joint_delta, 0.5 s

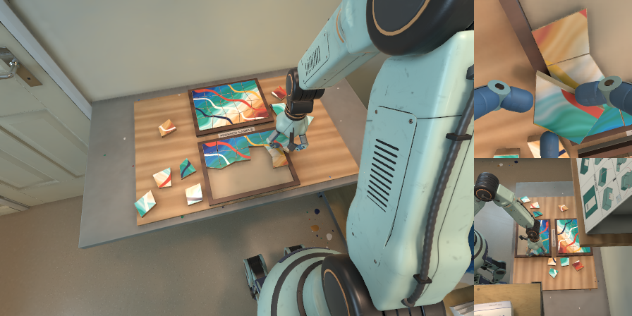R joints 7 23 121 1 28 -46, 393 -56 65, 1 -1 -100, 79 61 0, 44, tips 0 -27 133, 29 13 135, -29 13 135. Torso joints 273. Base. Camera 37 194 685, 47 -11 -87, -23 -97 0

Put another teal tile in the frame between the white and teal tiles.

R405512512480475234485t500500500i491498497m509498497 B500500500
